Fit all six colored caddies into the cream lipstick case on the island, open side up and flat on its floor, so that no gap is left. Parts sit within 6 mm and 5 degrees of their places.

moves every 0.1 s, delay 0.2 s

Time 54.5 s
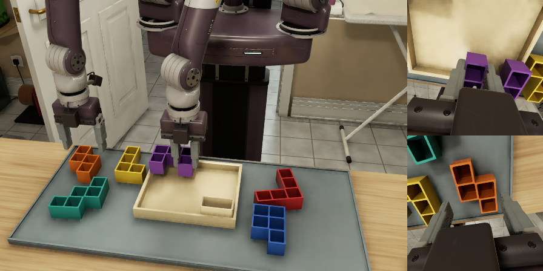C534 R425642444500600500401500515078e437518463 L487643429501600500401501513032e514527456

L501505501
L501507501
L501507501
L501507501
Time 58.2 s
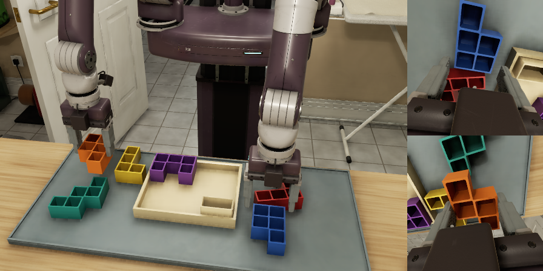C534 R437635431499600501401499516066e446515460 L532644398500600500401500514078e543530437

R560499491
R560500494
R555500494
R547501493
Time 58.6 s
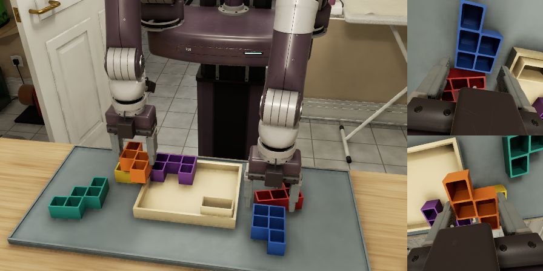C534 R463636425499600500401499515066e463516456 L532644398500600500401500514078e543530437

R533505494
R520507496
R509505499
hold
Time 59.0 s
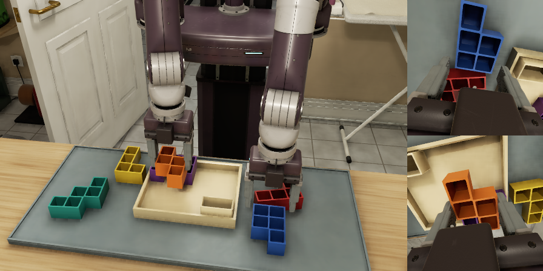C534 R480637422500600500401499515066e476518454 L532644398500600500401500514078e543530437

hold
hold
R499500500
R499501500501501501500
R499502500
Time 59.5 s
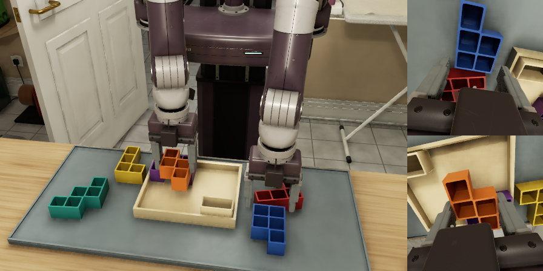C534 R482638421500600500401500515066e478519454 L532644398500600500401500514078e543530437

R499503500
R499504501
R500504501
hold
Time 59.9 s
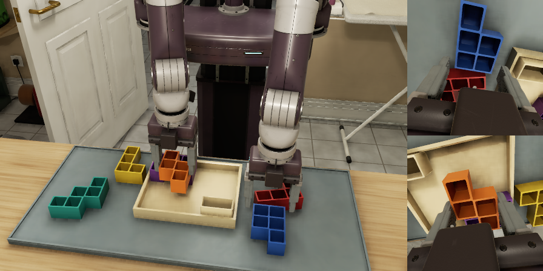C534 R481640421499600501401499516066e478521453 L532644398500600500401500514078e543530437

hold
hold
hold
R500504503
R500509504
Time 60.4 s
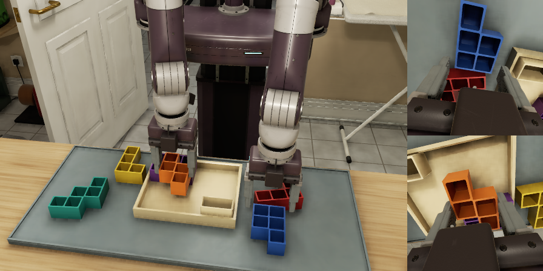C534 R481641421499600501401499516066e478522452 L532644398500600500401500514078e543530437

R500513503
R500513501
R500511501
R500508501
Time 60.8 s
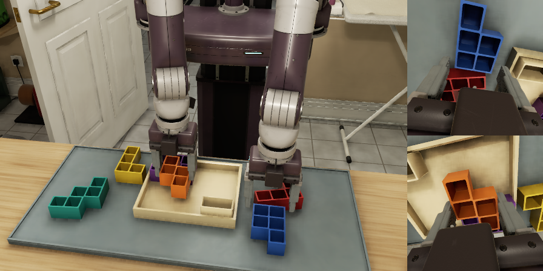C534 R481645422499600501401499516066e478524451 L532644398500600500401500514078e543530437

R500505501
R500502501
hold
hold
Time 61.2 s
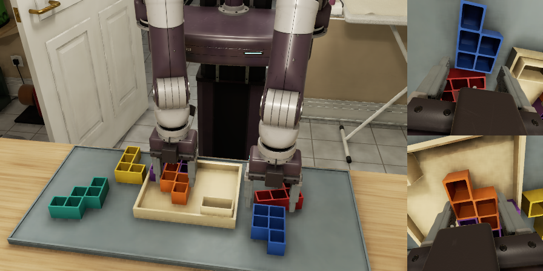C534 R481649421499600501401499516066e478528449 L532644398500600500401500514078e543530437

R500501501500500500514 L500505499
R500499501500500500508 L500511498
R499486501 L500513499
R496474500500498500500 L500511500
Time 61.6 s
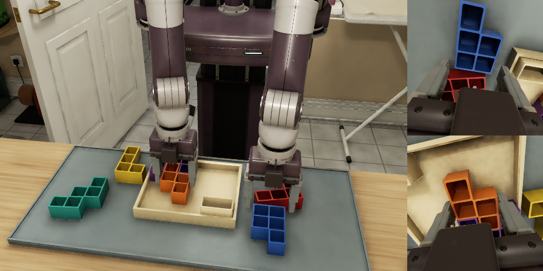C534 R481649422500600500401500516080e478528449 L532645398500600500401500514078e543531437

R480473498500487500500 L500507501
R463478494500475500504 L500503501499499500460
R453487491500465500500 L499501501499499500460
R451494490500459500500 L499499501500500500460
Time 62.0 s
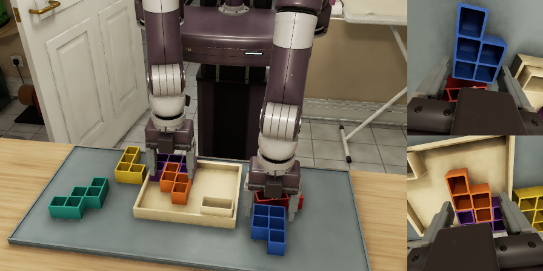C534 R478641421500600500400500507074e475521452 L532650397500600500401500514078e543535435

R452497491501456501500 L500493501500500500490
R454497491500455501500 L500484501500500500490
R455497492500456501500 L500475501500500500490
R454497493500456501500 L500470502
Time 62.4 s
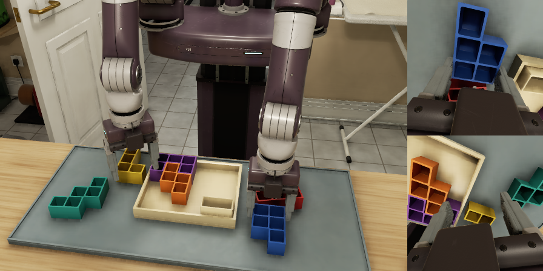C534 R457637416500600501413500451078e462520452 L532650397500600500401500513066e543535436

R452496491500457500500 L501471501
R452497491500461500500 L501477501
R458498492499471501500 L500487501
R468499494499480501500
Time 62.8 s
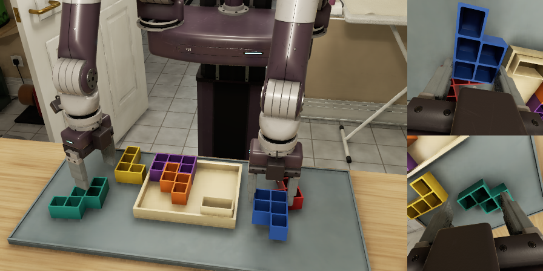C534 R437636413500600501461501408078e449523452 L532638397500600499401500513066e544526439

R483498497500490501500
R495499500500497501500
R500499501 L502499501
hold
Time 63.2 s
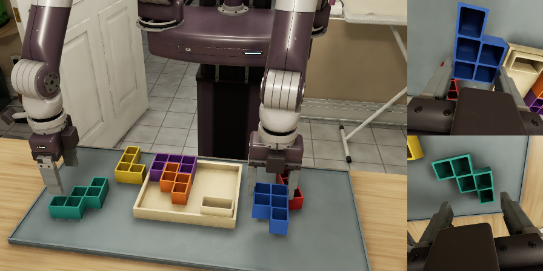C534 R423636410500600501493501400078e442527452 L532635397500600500401500513066e544524440

L498499501500503500500
L484499503500517500500
L470499505500532500500
L465499506500540500500
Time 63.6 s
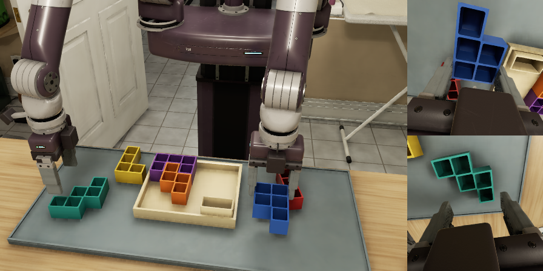C534 R423635410500600501493501400078e442527452 L532635397500600500401500515066e544524440

L467499506500543501500
L471499505500545501500
L473499504500546501500
L474500505500546501500
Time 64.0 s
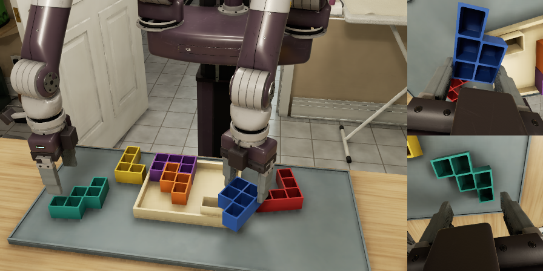C534 R423636410500600501493501400078e442527452 L518635399501600500424500565066e535526442

L475499505499545501500
L476499504499545501500
L476499504500545500500
L477499504500545500500
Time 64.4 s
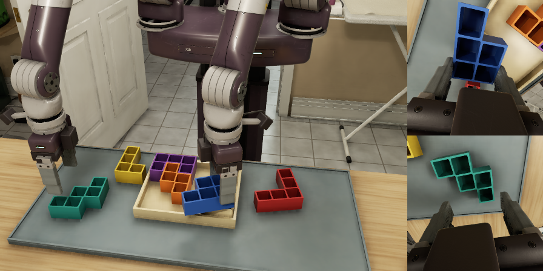C534 R423636410500600501493501400078e442527452 L506635401500600500484500599066e529528444

L477499504500545501500
L476499504500545501500
L475499505500545501500
L473499505500545501500
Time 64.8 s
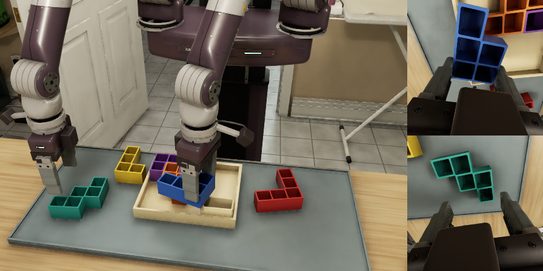C534 R423636410500600501493501400078e442527452 L495635402500600500551500586066e523530445

L471499505500545501500
L469500506500544501500
L470499505500539501500
L482499503499524501500
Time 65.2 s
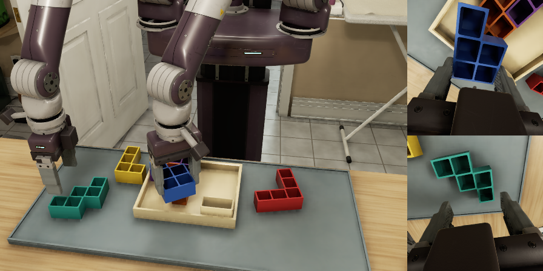C534 R423636410500600501493501400078e442527452 L484635404500600500591500542066e516535447

L495499502
hold
hold
hold
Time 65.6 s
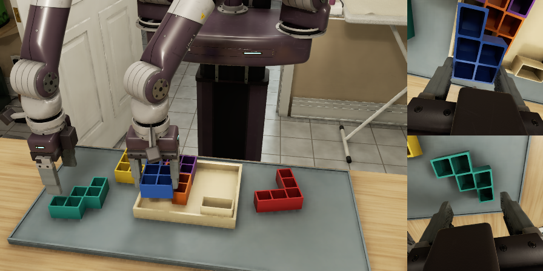C534 R423636410500600501493501400078e442527452 L474636405500600500600500497066e512538448

hold
L494504501500506500500
L489507502500511500500
L492505503
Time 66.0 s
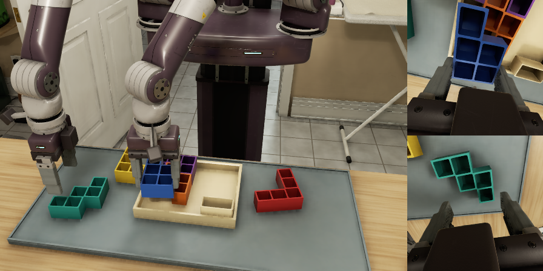C534 R423636410500600501493501400078e442527452 L474635405500600500600500497066e512538448

L498501502500502500500
L501499501
hold
L501499501500500501500
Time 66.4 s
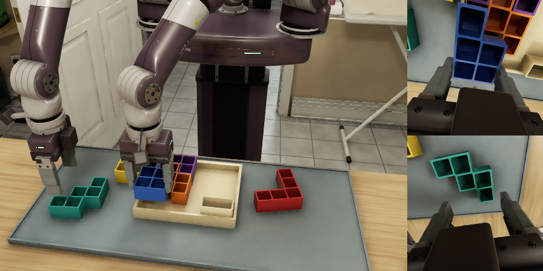C534 R423636410500600501493501400078e442527452 L470638406500600500599500487066e510542448

L501501501
L502502500500501501500
L502503500
L502504501
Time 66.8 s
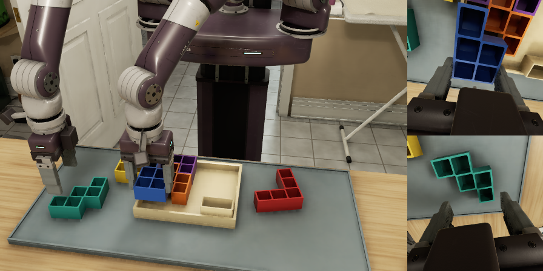C534 R423636410500600501493501400078e442527452 L470638406499600500599500487066e510542448

hold
hold
hold
hold
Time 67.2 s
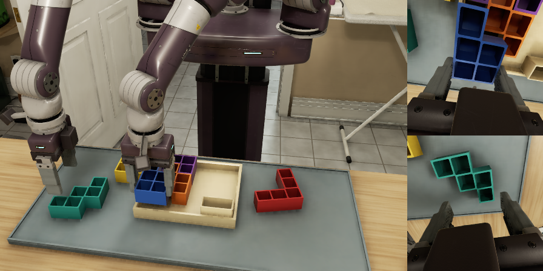C534 R423636410500600501493501400078e442527452 L471640405499600500599501486066e510543448

L502504501
L502509501
L502512501
L501512501
L501511501
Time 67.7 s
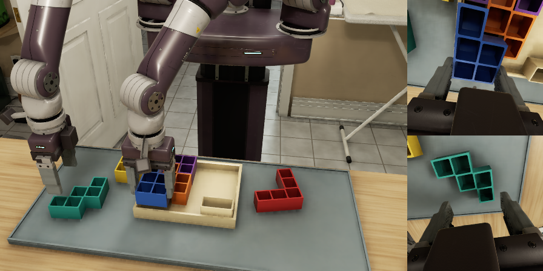C534 R423636410500600501493501400078e442527452 L471642405499600500599501486066e510545447

L501509501
L501505501
L501502501
hold
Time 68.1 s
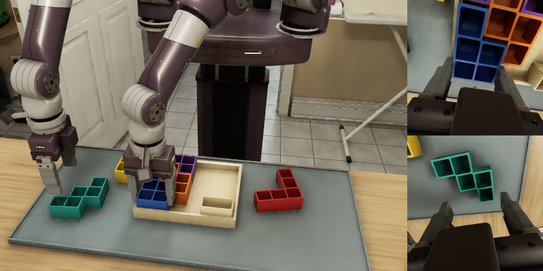C534 R423636410500600501493501400078e442527452 L471647406499600500599501486066e509549447

hold
R508508499 L501499501500500500514
R514518496 L501497501500500500508
R513520496 L502486500
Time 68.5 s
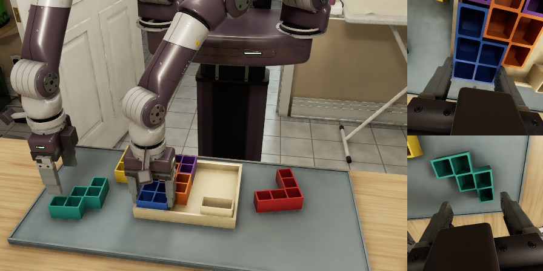C534 R423636410500600501493501400078e442527452 L471648406499600500599501486066e509549447

R509516497 L506475501500498501500
R505509500 L522475503500488501500
L539480505500476500464
L550488505501467500500
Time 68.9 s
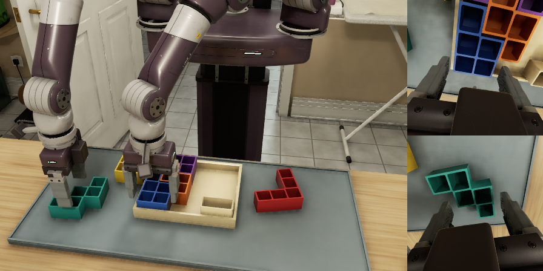C534 R427643408500600501493501400078e444533449 L471644405499600500599501487080e510544447

L553495504501461500500
L552499504501458499500
L550500504501457499500
L549500505501456499500
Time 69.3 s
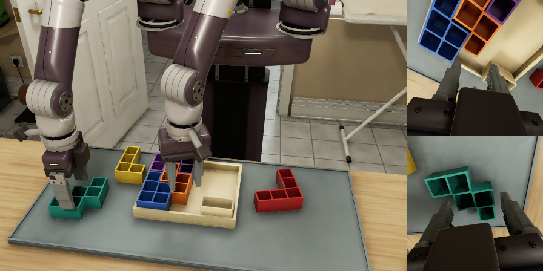C534 R428644408500600501493501400078e444533449 L491638407497600499594503533044e521531447

L549499505501456499500
L550499505501456500500
Re500501500 L551500505501457500500e527489492
L553501505501460499500
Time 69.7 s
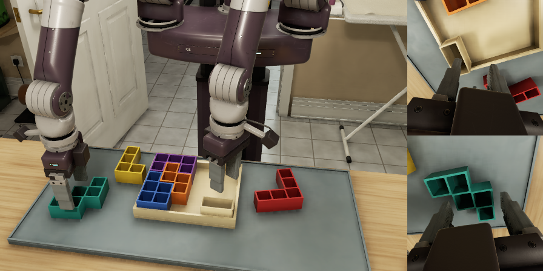C534 R427645408500600501493501400078e444533449 L511638408498600499555502584044e532524446

L551503504501466499500
L537512503501477499500
L521518503500488499500
L509514502500495499500
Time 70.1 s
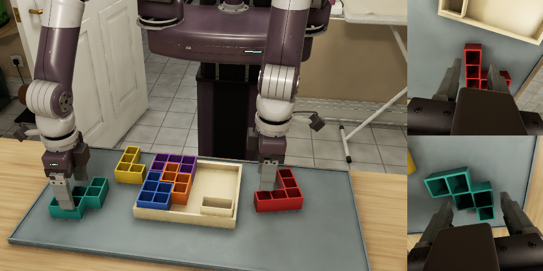C534 R428644408500600501493501400078e444533449 L533638410498600499499501600044e544520443

hold
hold
hold
R500504503 L501499501
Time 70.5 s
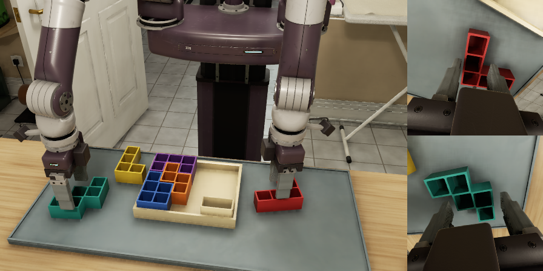C534 R428644408500600501493501400078e444533449 L539644410498600500488500599044e547524441

R500510504
R500513503
R500511501
R501507501
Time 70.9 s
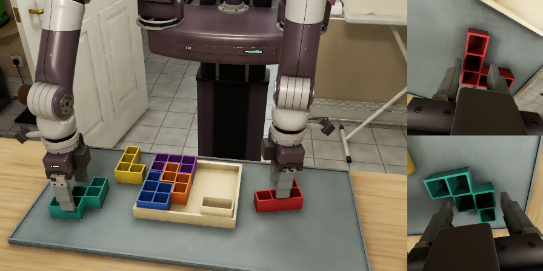C534 R428646408500600501493501400078e443535448 L539644411499600499488500599044e547524441

R501504501
hold
hold
R500498501500499500460
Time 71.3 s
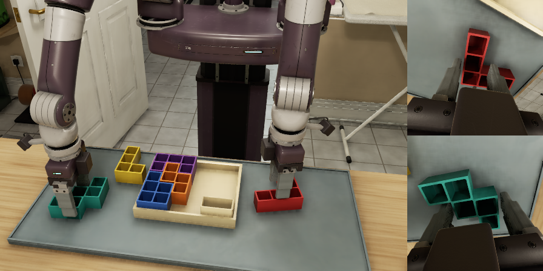C534 R428651409500600501493501400078e443538448 L539644411499600500488500599044e547524441

R500499501500499500460
R501499501500500500460
R501499501500500500490
R501498501500500500490
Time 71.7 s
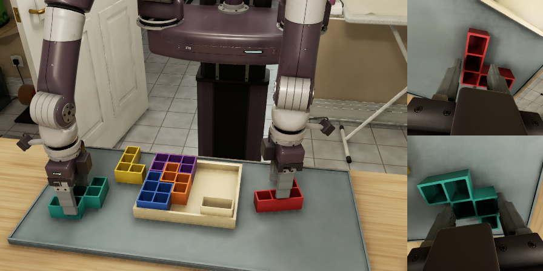C534 R427651409500600501493501400066e443538448 L539644411499600500488500599044e547524441

R500491501500500500490
R500483501
R501475501
R501471501
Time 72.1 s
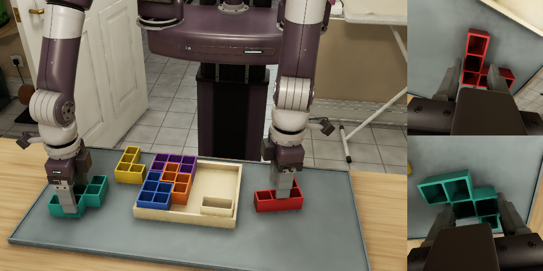C534 R427650409500600501493501400066e443537448 L539644410499600500488500599044e547524441

R501472501500500500500
R501477501
R500486501
hold
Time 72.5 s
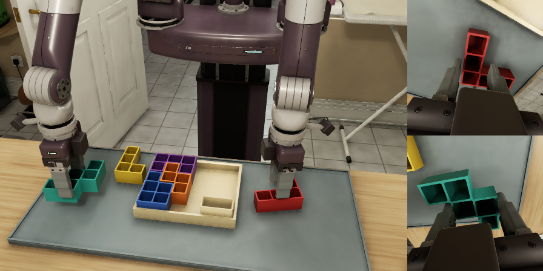C534 R428638409499600500493500400066e444528451 L539644411499600500488500599044e547524441

hold
hold
R522499500500501500500
R543499500
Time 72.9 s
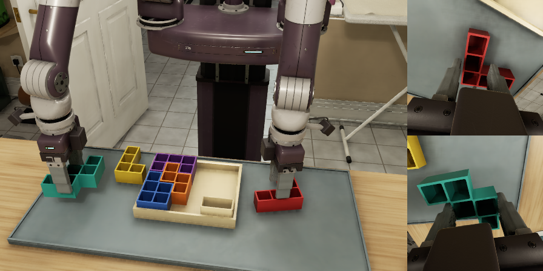C534 R427635409500600501493501400066e445526452 L539644410499600500488500599044e547524441

R555499500500502500500
R561499500500502500500
R562499499500502500500
R561500499500503499500
